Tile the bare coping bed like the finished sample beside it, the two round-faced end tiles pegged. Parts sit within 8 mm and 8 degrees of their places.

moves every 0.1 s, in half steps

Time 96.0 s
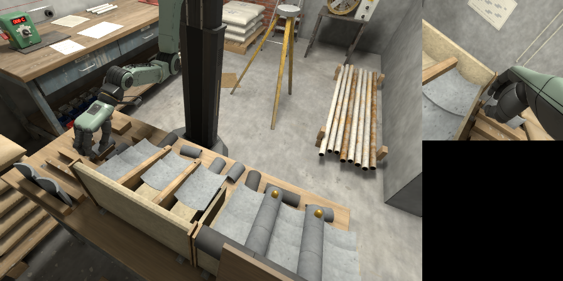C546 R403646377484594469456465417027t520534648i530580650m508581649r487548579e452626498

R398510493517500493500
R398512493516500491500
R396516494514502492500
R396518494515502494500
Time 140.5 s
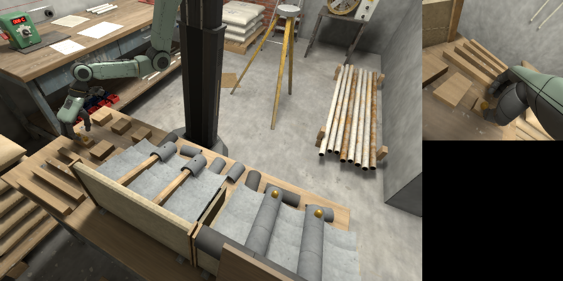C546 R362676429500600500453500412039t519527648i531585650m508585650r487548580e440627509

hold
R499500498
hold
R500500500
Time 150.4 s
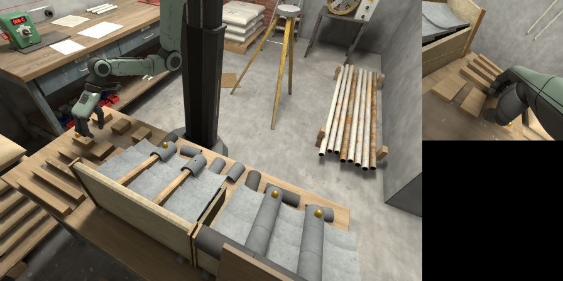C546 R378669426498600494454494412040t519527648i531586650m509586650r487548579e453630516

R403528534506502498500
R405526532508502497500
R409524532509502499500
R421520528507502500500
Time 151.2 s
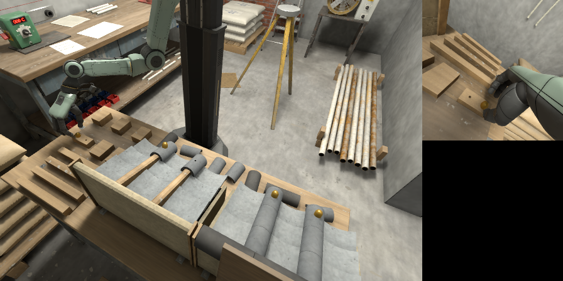C546 R351676436500600500452500412040t519527648i531586650m509586650r487548579e434625508

hold
hold
R500510500t500503500i500496500m500497500
R502520499t500505500i500494500m500495500
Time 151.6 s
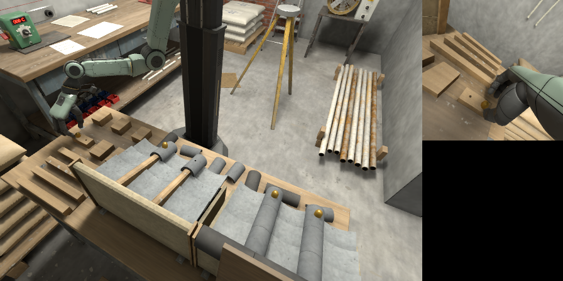C546 R351678436500600500452500412036t519528648i531584650m509584650r487548579e435625509

R502528499i500494500m500495500
R499528498t500504500i500494500m500495500
R500524500t500503500i500494500m500495500
R500516500t500503500i500494500m500495500
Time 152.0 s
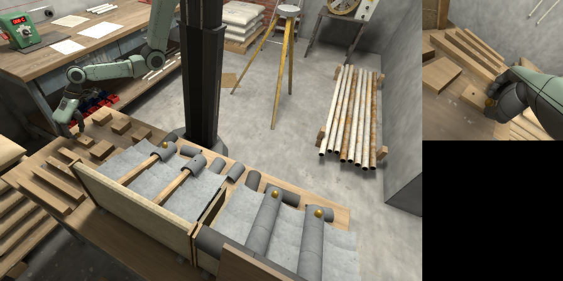C546 R351683436500600500452500412024t520533648i531576650m508577650r487548579e435625509

Rt500503500i500494500m500495500
Rt500504500i500494500m500495500
Rt500504500i500494500m500495500
Rt500504500i499498499m500495500
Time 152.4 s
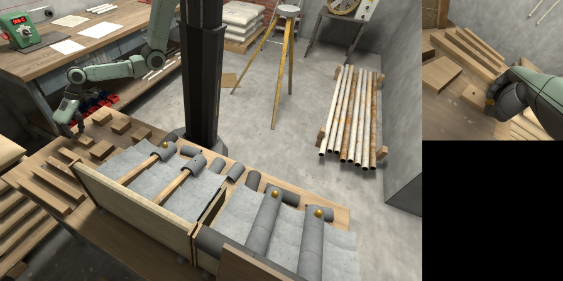C546 R351684435500600500452500412015t519536649i531570651m509572650r487548579e435625509

Rt500501500i499497499m500499500
Rt500505499i499495499m499498499
Rt501510497i499493498m499496498r500500497
R500502500r500500496
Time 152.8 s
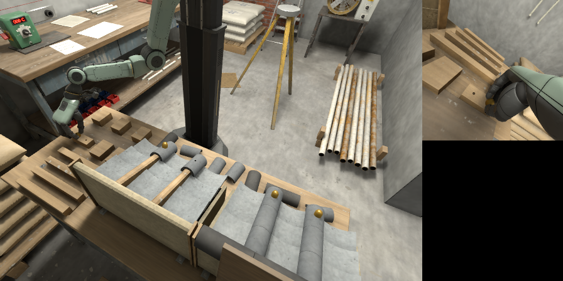C546 R351684435500600500452500412013t519537649i531569650m508571650r487548577e435625509

R500500500t501510498i499493498m500495498
R500490500t501510498r500500497
R500476500r500500497
R500450500t501511497r500500497
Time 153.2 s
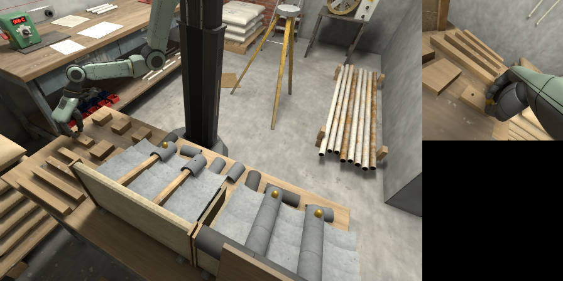C546 R351680435500600500452500412013t519537649i532568651m508570650r487548573e435625509

R504428499r500501497
R526422491t502512497i498493498m500495498r500501497
R553428481498498501500t502513496i498492497m500494497r500501497
R576442472496498501500r500501497
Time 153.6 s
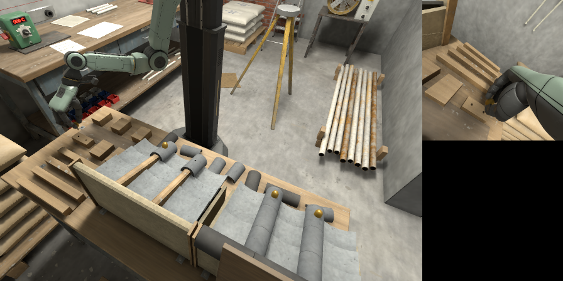C546 R359664433498600499453498412012t519537649i531568650m508570650r487550569e438626509

R591456466494500502500
R598468461494500502500r499502499
R598472461494500502500
R597474459494500502500
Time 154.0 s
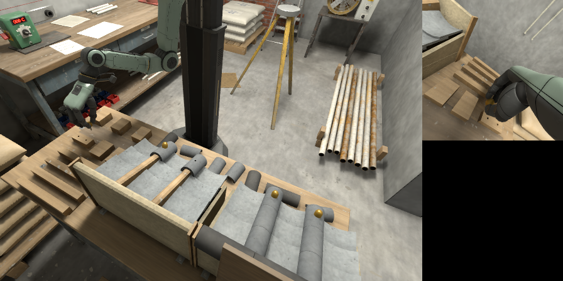C546 R380656424496600494452493412012t519537648i531568650m508570649r486552568e449629513

R597474459494498502500
R597474459494498502500
R597476459494500502500
R597476459494500502500
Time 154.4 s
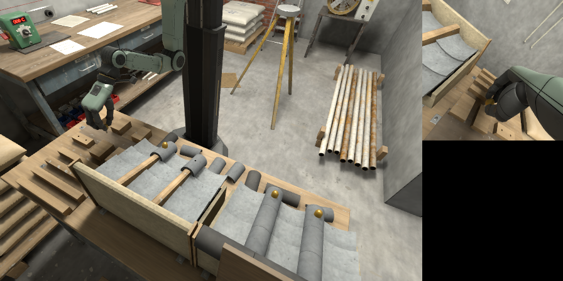C546 R401651415493599490453488413012t519537648i531568650m508570649r486552568e457630516

R597474459492498503500
R597476459494498502500
R597476459494500502500
R597476459494500502500
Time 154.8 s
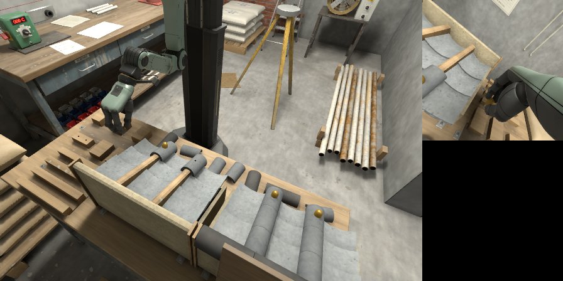C546 R423645406491598485453483413012t519537648i531568650m508570649r486552568e460630518

R598480461494500502500
R598482461493498500500
R601486461493498500500
R600490464494500502500
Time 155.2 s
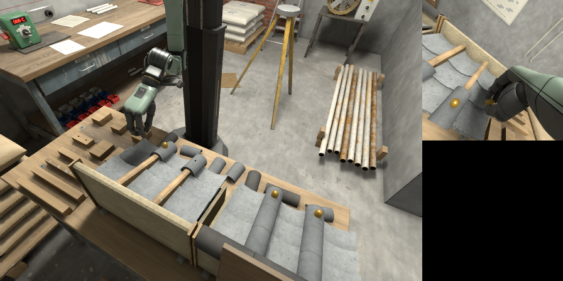C546 R445642397489597481454478414012t519537648i531568650m508570649r486552568e462630515

R601494466494500502500
R601500466494498502500
R602504467494498502500
R602506467494500502500
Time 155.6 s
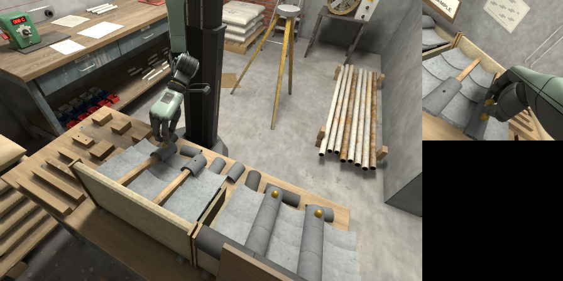C546 R467642390486596476454473415012t519537648i531568650m508570649r486552568e466629509

R604510469494500502500
R601512469494498502500t503514496m499495498
R592514470494498502500
R570512477
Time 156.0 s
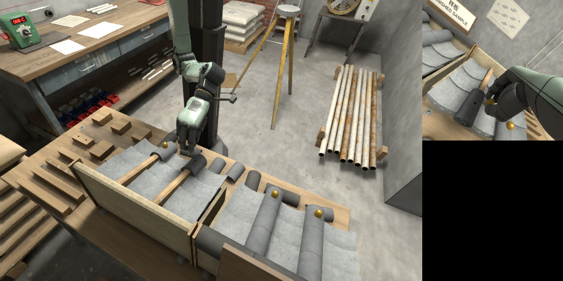C546 R489645383484595472455468416012t519538648i531568650m508570649r486552568e473627502

R545508484
R521504492
hold
hold
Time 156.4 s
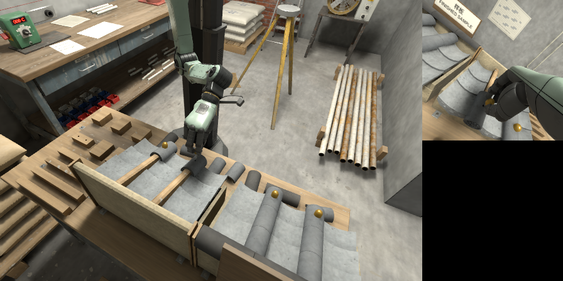C546 R493646381484595472455468416012t519538648i531568650m507570649r486552568e476626499

hold
R500498500
hold
R499500498500500497500
R495504494501500494500
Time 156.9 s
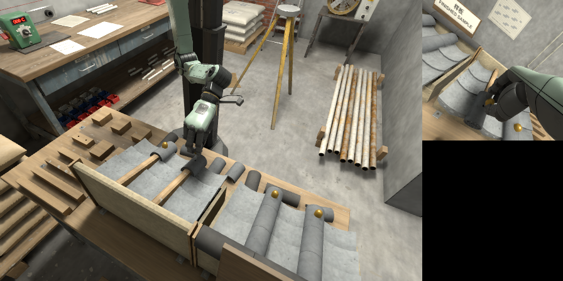C546 R493646381486595472455469416012t519538648i531568650m507570649r486552568e475626499

R494508492
R495512494500500497500
R498516497
R498516497
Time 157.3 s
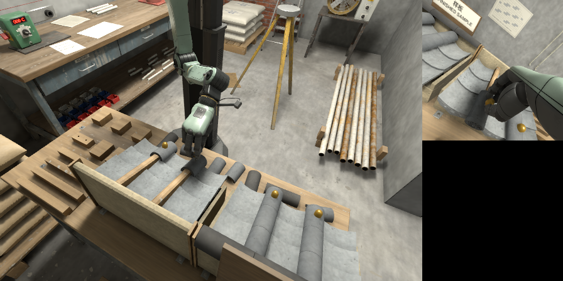C546 R492649380488595473454470416012t519538648i531568650m507570649r486552568e475626498

R498516497
R498516497
R498516497
R498512497
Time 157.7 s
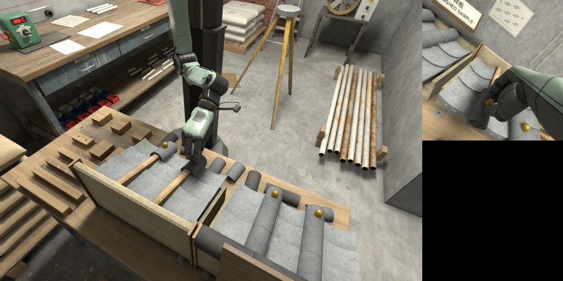C546 R491652379488595473454470416012t519538648i531568650m507570649r486552568e475626499

R499508498
hold
hold
hold
R500500500t501507498i499496498m500498499
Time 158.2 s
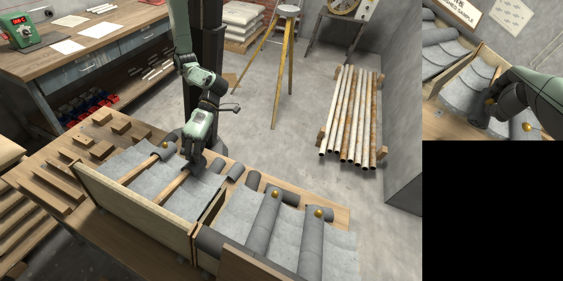C546 R491653379488595473454470416012t519538648i531568650m507570649r486552568e475626499

R499502498t500499500i500499500m500499500
Ri500501500m500501500
hold
Rt501500500i500501500m500501500
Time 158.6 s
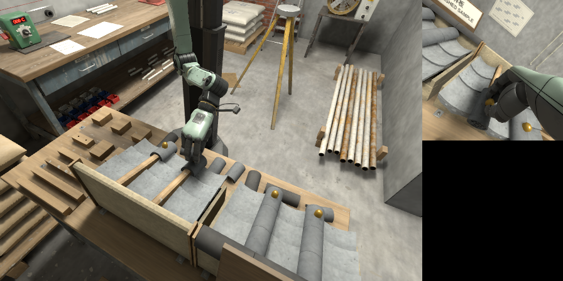C546 R491653378488595473454470416016t519536649i532570650m507571650r486552568e475626499

Rt500499500i500501500m500502500
Rt500495500i500505500m500506500r500500501
Rt500495500i499508500m500506500r500498505
Rt500497500i499507500r501497508
